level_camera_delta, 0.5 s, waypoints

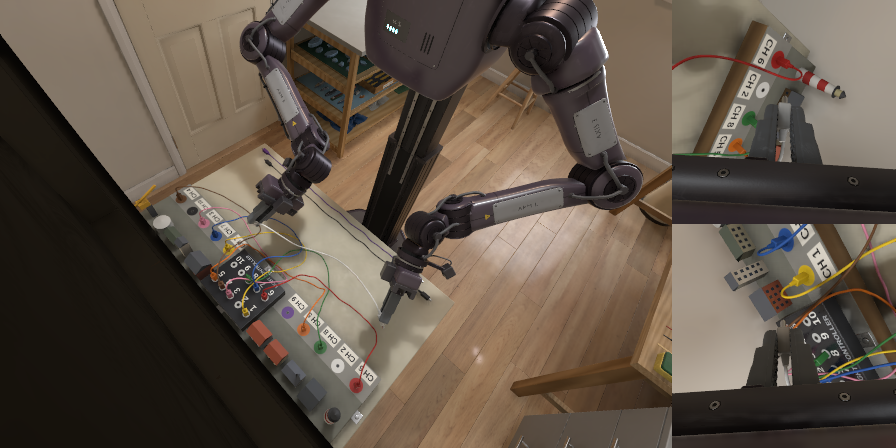R -136 683 444, -67 68 -31, 70 72 7, 11. L 176 682 211, -31 67 -67, -11 -73 -68, 11. Base. Camera 1661, 8 84 54, 99 -10 0

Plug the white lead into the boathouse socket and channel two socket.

R490507346453534463489 L434512435548481542489 B500500500
